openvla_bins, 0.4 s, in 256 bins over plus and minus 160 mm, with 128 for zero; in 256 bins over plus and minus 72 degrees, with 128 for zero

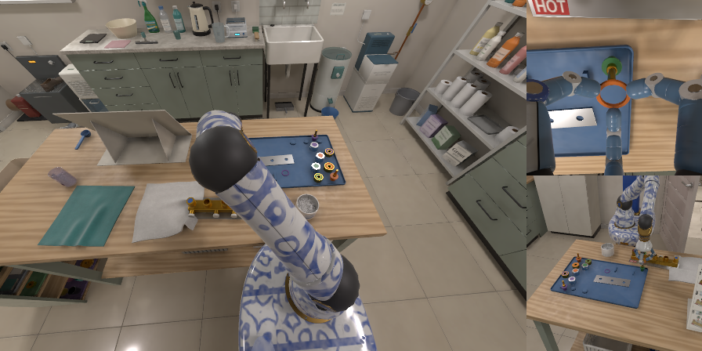R -102 -7 775, -1 58 81, -87 -40 28, 31, tips 0 -25 132, 20 11 132, -21 11 132. Base. Head -4 54. Camera 1588, 0 -59 -81

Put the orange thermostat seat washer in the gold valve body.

103 181 88 128 129 129 30 128 128 128 129 128 129 128 127 128 128 128 128 128 128
